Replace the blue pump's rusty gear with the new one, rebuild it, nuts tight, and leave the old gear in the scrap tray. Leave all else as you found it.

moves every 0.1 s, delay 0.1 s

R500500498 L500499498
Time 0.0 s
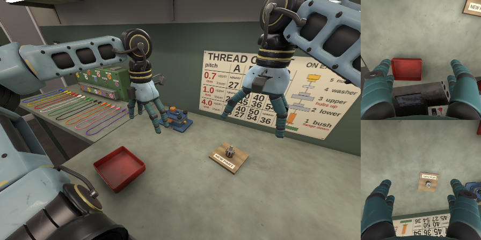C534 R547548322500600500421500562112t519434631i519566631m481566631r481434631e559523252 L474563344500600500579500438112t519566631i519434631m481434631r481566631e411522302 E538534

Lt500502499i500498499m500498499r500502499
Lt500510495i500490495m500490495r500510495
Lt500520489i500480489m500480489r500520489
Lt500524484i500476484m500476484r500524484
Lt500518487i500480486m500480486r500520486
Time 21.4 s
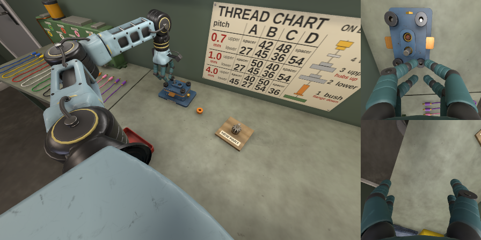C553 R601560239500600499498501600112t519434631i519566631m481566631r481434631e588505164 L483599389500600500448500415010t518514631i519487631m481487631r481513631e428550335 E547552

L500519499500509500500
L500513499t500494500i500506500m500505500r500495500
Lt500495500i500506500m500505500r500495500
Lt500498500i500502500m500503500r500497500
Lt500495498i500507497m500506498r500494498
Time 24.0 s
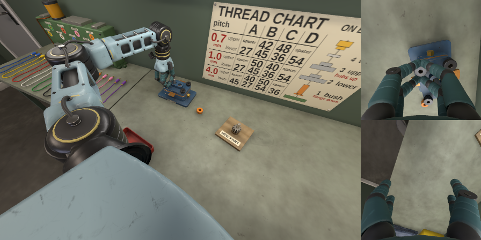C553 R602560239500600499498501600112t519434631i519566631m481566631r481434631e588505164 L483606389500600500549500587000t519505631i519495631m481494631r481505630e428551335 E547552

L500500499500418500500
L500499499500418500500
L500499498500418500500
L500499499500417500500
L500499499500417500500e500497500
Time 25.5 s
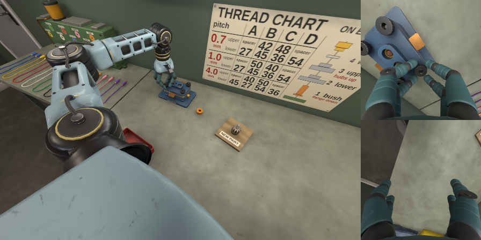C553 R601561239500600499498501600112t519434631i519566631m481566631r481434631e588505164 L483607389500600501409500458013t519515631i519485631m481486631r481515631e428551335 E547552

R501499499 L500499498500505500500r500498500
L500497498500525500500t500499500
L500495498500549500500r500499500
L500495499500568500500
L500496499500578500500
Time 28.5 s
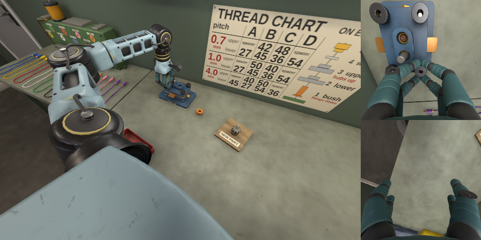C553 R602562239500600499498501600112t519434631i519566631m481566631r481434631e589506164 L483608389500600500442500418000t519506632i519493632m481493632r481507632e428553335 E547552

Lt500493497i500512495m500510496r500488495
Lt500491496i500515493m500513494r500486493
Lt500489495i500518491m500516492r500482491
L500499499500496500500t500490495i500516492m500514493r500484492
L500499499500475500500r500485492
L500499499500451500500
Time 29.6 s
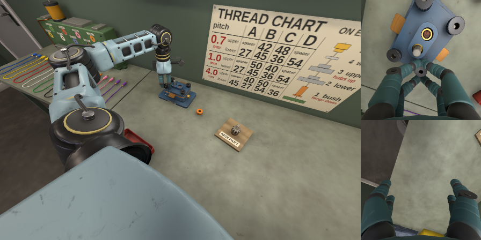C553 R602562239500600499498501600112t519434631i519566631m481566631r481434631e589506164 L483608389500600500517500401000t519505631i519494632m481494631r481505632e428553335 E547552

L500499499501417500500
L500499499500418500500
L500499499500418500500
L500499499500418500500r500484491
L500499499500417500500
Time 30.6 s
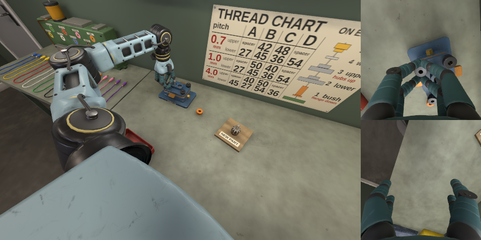C553 R602562239500600499498501600112t519434631i519566631m481566631r481434631e589506164 L483608389500600500559500581000t519505631i519494632m481494631r481505631e428554335 E547552

L500499499500418500500
L500499498500418500500
L500499498500418500500e500497501
L500499499500417500500
L500499499500417500500
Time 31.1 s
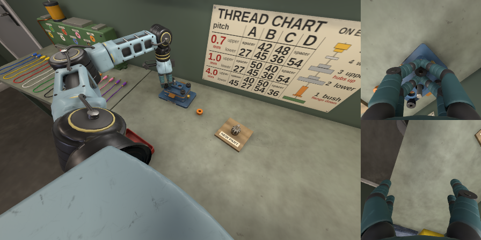C553 R602562239500600499498501600112t519434631i519566631m481566631r481434631e589506164 L483608389500600500453500589000t519505631i519494632m481494631r481505631e428553335 E547553

L500499499500417500500
L500499499500418500500
L500499499500418500500t500494496i500511494m500511494r500489494
L500499499500422500500t500502499i500501498m500501498r500500498
L499499499500442500500t500507500i500493500m500494500r500507500
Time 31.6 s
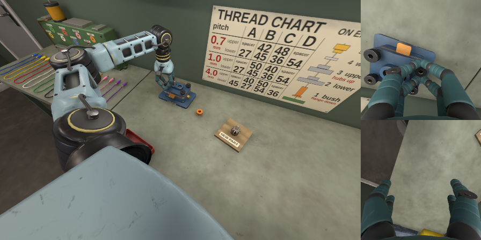C553 R602563239500600499498501600112t519434631i519566631m481566631r481434631e589506164 L483608389500600500400500508000t519505631i519494631m481494631r481505631e428554335 E547552

Lt500507500m500493500r500508500
Li500493500
Lm500497500
L500499498i500498500
hold
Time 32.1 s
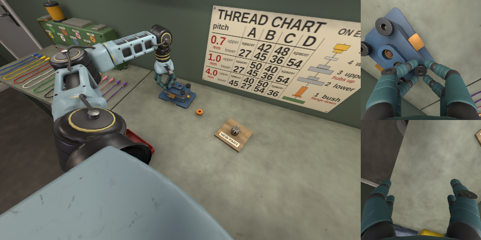C553 R602563239500600499498501600112t519434631i519566631m481566631r481434631e589506164 L483608389500600500409500459010t519513631i519487631m481487631r481513631e428554335 E547552

hold
R500499499500499500500 L500497499501524500500
L500495499500549500500i500501500
L500494499500570500500
L500496499500578500500
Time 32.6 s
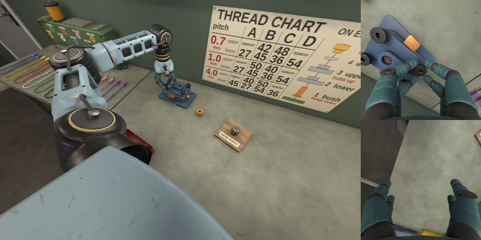C553 R602562239500600499497501600112t519434631i519566631m481566631r481434631e589506164 L483607389500600500400500496010t519513631i519487631m481487631r481513631e428554335 E547552

L500498498500581500500
L500499498500582500500
L500499499500582500500
L500499499500582500500
L500499499500582500500
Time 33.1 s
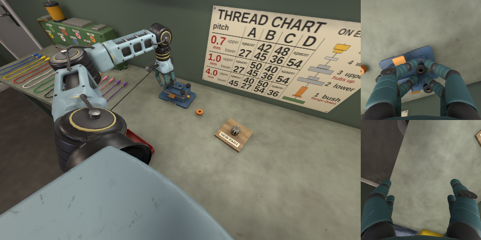C553 R602562239500600499497501600112t519434631i519566631m481566631r481434631e589506164 L483607389500600500452500587010t519513631i519487631m481487631r481513631e428554335 E547552

L500499499501582500500
L499499499501582500500
L499499499501582500500
L499499498500582500500
L501499498500582500500
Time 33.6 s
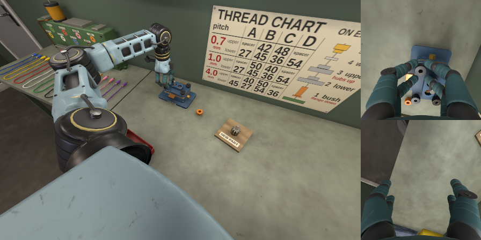C553 R602562239500600499497501600112t519434631i519566631m481566631r481434631e589506164 L483607389500600500557500582010t519513631i519487631m481487631r481514631e428554335 E547552

L501499498500582501500r500499500
L501499498501582500500
L500499498500582500500
L499499499500582500500
L499499499500582500500
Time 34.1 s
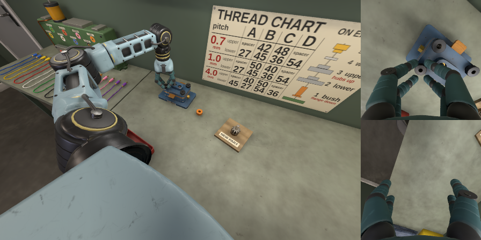C553 R602562239500600499497501600112t519434631i519566631m481566631r481434631e589506164 L483607389500600500600500496010t519513631i519487631m481487631r481514631e428554335 E547552

L500499499500582500500
L500499499500582500500
L500499499500582500500
L500500499500583500500
L500501499500583500500t500496501i500505500m500504500r500494500e499497501
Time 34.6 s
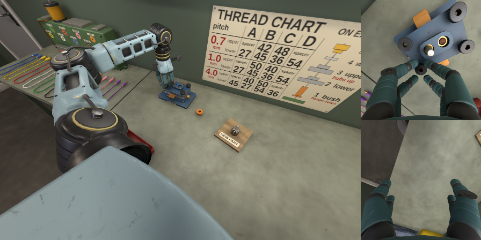C553 R602562239500600499497501600112t519434631i519566631m481566631r481434631e589506164 L483607389500600500530500405010t519513631i519487631m481487631r481513631e428555335 E547552

L500503499500582500500
L500503499500578500500t500495500i500505500m500504500r500494500
L499502498500557500500t500494500i500505500m500505500r500494500
L500501498500533500500i500505500
L500500498500514500500t500498500i500501499r500498499
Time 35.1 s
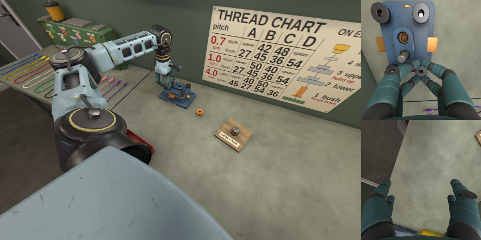C553 R602563239500600499497501600112t519434631i519566631m481566631r481434631e589506164 L483608389500600500443500418000t519506632i519492632m481492631r481507632e428554335 E547552

L500500499t500495497i500509496m500507497r500491496
R500500499 Lt500491496i500515493m500513494r500485493
hold
L500499499500496500500
L500499499500475500500r500487494
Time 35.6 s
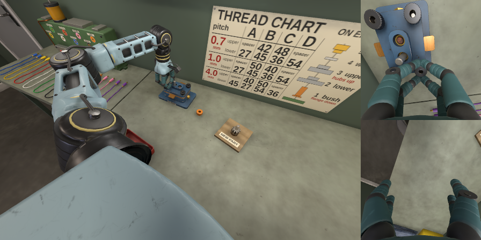C553 R602563239500600499497501600112t519434631i519566631m481566631r481434631e589506164 L483608389500600500440500420000t519505631i519494631m481494631r481505631e428554335 E547552

L500499499500451500500
L500499499500432500500
L500499498500423500500r500487493
L500499498500419500500t499490495i500515492m500514493r500485492
L500499498501418500500i500517491m500516492r500483491
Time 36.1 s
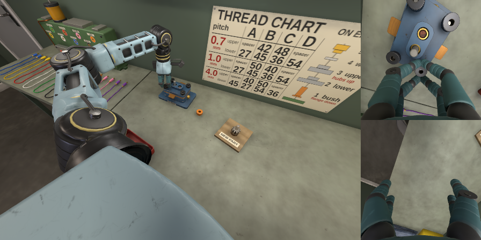C553 R602563239500600499497501600112t519434631i519566631m481566631r481434631e589506164 L483608389500600500518500402000t519505631i519494631m481494631r481505631e428554335 E547552

L500499499501418500500t500489494i500518491
L500499499501418500500
L500499499500418500500
L500499499500418500500
L500499499500418500500
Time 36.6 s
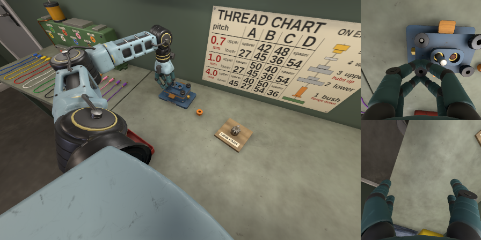C553 R602563239500600499497501600112t519434631i519566631m481566631r481434631e589506164 L483608389500600500596500473000t519505631i519494631m481494631r481504631e428555335 E547552

L500499499500418500500
L500499499500417500500
L500499499500417500500
L500499499500418500500
L500499498501418500500
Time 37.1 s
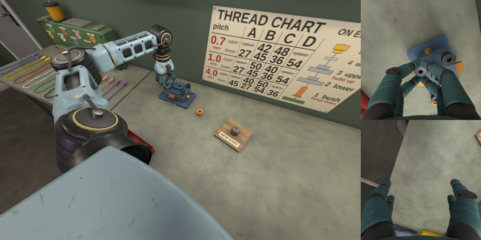C553 R602563239500600499497501600112t519434631i519566631m481566631r481434631e589506164 L483608389500600500567500574000t519505631i519494631m481494631r481504631e428555335 E547552

L500499498501418500500
L500499499500418500500
L500499499500418500500
Re500500502 L500499499500418500500e501497501
L500499499500418500500
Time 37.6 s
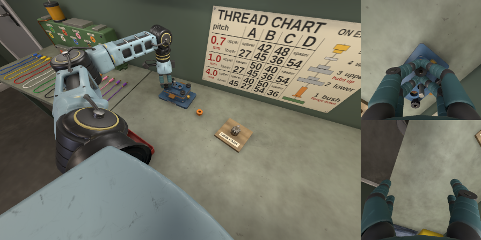C553 R602563239500600499497501600112t519434631i519566631m481566631r481434631e589506164 L483608389500600500463500593000t519505631i519494631m481494631r481504631e428555335 E547552

L500499499500417500500
L499499499500417500500
L500499499500418500500i500517491
L500499499500418500500t499494497i500512494m500511495r500489494
L500499498500422499500t499502499i500501498m500501498r500500498
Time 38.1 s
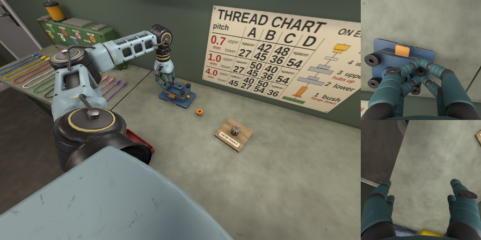C553 R602562239500600499497501600112t519434631i519566631m481566631r481434631e589506164 L483608389500600500402500519000t519505631i519494631m481494631r481504631e428554335 E547552

L499499498500442499500t499507500i500494500m500494500r500508500
Lt500507500i500493500m500494500r500508500
L499499499500486500500i500494501r500508501
L500499499i500496500
L500499499r500501500
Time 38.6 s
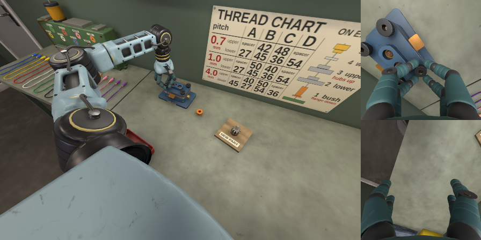C553 R602562239500600499497501600112t519434631i519566631m481566631r481434631e589506164 L483608389500600500409500458009t519513631i519488631m481488631r481513631e428554335 E547552

Li500499500
L500498499501504500500
L500496499501525500500
L500495499500549500500
L500495498500568500500
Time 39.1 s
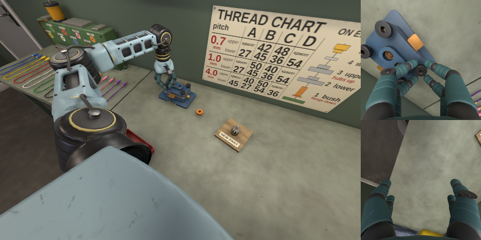C553 R602562239500600499497501600112t519434631i519566631m481566631r481434631e589506164 L483607389500600500403500477010t519513631i519487631m481487631r481513631e428554335 E547552

L500497498500577500500
L500498499500580500500
L499499499500582500500
L499499499500582501500
L500499498500582500500
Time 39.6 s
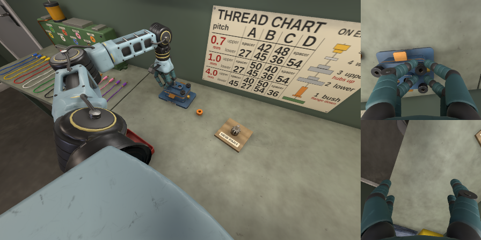C553 R602562239500600499497501600112t519434631i519566631m481566631r481434631e589506164 L483607389500600500425500567010t519513631i519487631m481487631r481513631e428554335 E547552

L500499499500582500500
L500499499500582500500
L500499499501582500500
L500499498501582500500
L500499498500582500500
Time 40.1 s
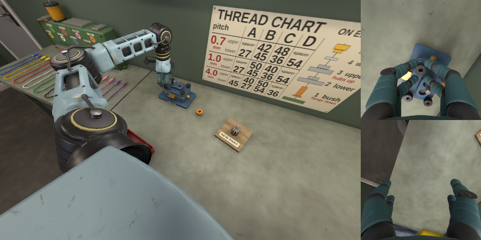C553 R602562239500600499497501600112t519434631i519566631m481566631r481434631e589506164 L483607389500600500537500593010t519513631i519487631m481487631r481514631e428554335 E547552

L501499498500583500500
L500499499500582500500
L500499499500582500500
L500499499500582500500
L500499499500582500500
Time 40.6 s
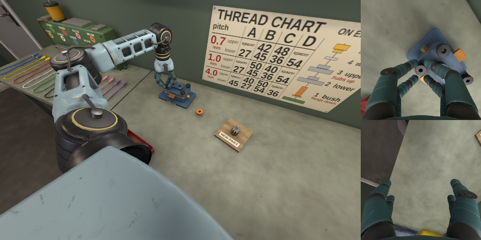C553 R602562239500600499497501600112t519434631i519566631m481566631r481434631e589506164 L483607389500600500598500519010t519513631i519487631m481487631r481513631e428555335 E547552

L500499499500582500500
L499499498500582500500
L499499498500582500500e499496501
L499500499500582500500
L500500499500582500500
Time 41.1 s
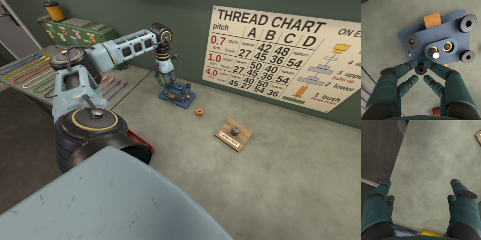C553 R602563239500600499497501600112t519434631i519566631m481566631r481434631e589506164 L483607389500600500551500414010t519513631i519487631m481487631r481513631e428554335 E547552

L500501499500582500500t500496500i500505500m500504500r500495500
L500502499500582500500
L500503499500578500500t500496500i500505500m500504500r500495500
L500502499500558500500t500496500i500505500m500504500r500495500
L500501498t500496500i500505500m500504500r500495500
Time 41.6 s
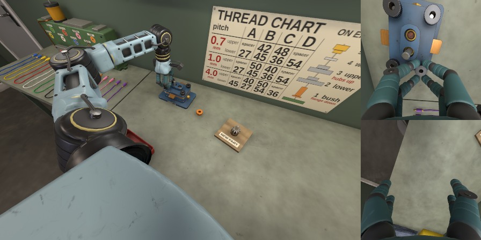C553 R602563239500600499497501600112t519434631i519566631m481566631r481434631e589506164 L483608389500600500450500413000t519508631i519492631m481492631r481508631e428554335 E547552

Lt500496500m500504500
Lt500496499i500507497m500506498r500493497
Lt500492496i500514493m500512494r500486493
Li500515493m500513494r500486493
L500500499500496500500
L500499499500476500500
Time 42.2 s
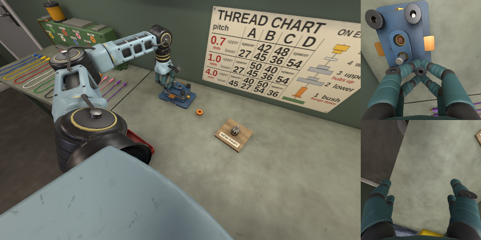C553 R602563239500600499497501600112t519434631i519566631m481566631r481434631e589506164 L483608389500600500440500420000t519505630i519494631m481494631r481506631e428554335 E547552

L500499499500452500500i500513494
L500499499500433500500
L500499499500423500500i500513493r500486493
L500499499500419500500t500491496i500515492m500514493r500485492
L500499499500418500500t500490495i500517491m500516492r500483491
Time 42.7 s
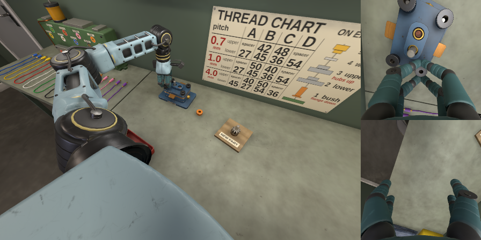C553 R602563239500600499497501600112t519434631i519566631m481566631r481434631e589506164 L483608389500600500507500400000t519506631i519495631m481494631r481505631e428555335 E547552

L500499499500418500500
L500499499501418500500
L500499499501418500500
L500499499501418500500
L500499499500418500500
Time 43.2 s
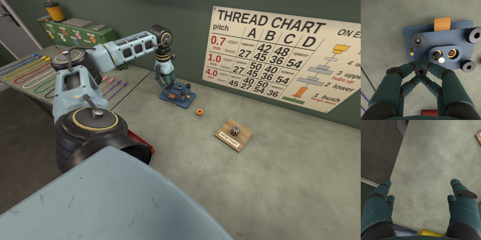C553 R602563239500600499497501600112t519434631i519566631m481566631r481434631e589506164 L483608389500600500592500462000t519506630i519495631m481494631r481505631e428555335 E547552

L500499499500418500500
L500499499500418500500
L500500499500418500500
L500500499500418500500
L500500499500418500500
